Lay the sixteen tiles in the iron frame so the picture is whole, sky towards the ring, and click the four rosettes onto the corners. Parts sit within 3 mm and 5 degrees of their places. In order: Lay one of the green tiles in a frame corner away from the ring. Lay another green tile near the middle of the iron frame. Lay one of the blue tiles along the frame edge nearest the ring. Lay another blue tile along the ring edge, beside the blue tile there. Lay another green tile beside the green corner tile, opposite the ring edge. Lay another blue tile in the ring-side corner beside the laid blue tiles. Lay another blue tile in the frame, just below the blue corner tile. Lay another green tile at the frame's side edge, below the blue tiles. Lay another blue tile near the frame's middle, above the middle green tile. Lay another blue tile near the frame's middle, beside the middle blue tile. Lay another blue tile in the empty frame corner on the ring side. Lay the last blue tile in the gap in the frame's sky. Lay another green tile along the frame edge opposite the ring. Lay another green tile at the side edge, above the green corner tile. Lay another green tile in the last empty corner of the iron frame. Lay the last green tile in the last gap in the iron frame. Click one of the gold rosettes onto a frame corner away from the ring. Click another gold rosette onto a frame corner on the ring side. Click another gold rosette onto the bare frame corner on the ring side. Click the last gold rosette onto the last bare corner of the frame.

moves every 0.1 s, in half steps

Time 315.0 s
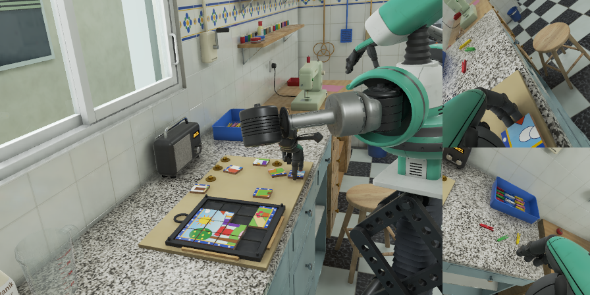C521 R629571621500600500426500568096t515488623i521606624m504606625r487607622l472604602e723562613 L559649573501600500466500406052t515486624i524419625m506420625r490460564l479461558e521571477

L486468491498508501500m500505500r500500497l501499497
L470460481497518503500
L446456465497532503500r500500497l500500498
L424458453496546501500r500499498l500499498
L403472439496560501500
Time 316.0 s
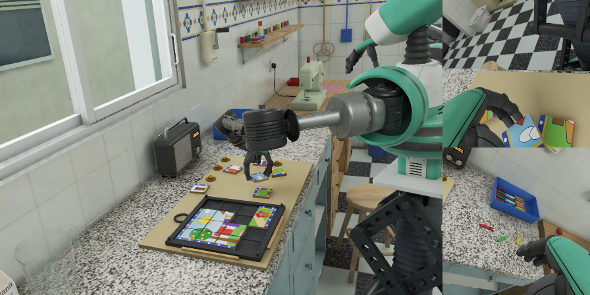C521 R629571621500600500426500568096t515488623i521606624m504606625r487607622l472604602e724562613 L520638548495600498407495463051t515486624i524420625m507420626r490459558l478458552e523569467

L382500423497574505500e494498535
L382500423497574505500
L391514428497570505500
L406526436497560505500
L429528450497546505500
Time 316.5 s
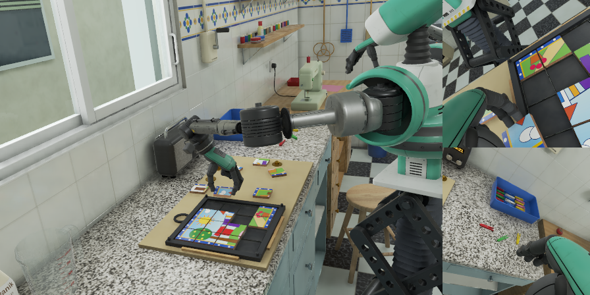C521 R629571621500600500426500568096t515488623i521606624m504606625r487607622l472604602e724562613 L494639531493600503402492518051t515486624i524420625m507420626r490458558l478458552e521570475

L451522466497530503500
L473512481497516503500
hold
L499500498498502501500
hold
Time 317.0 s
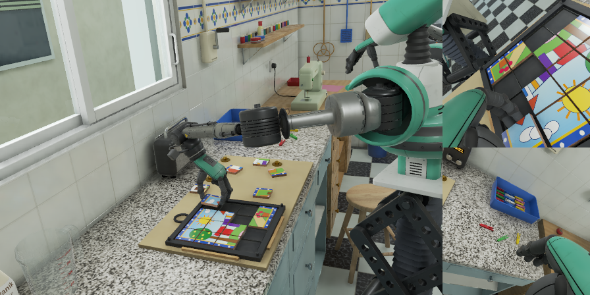C521 R629571621500600500426500568096t515488623i521606624m504606625r487607622l472604602e724562613 L485643525492600503407491537051t515486624i524420625m507420626r490458558l478458552e521572479

L500500500
hold
L500506503
L500510503500502500500
L500514503
L500512503
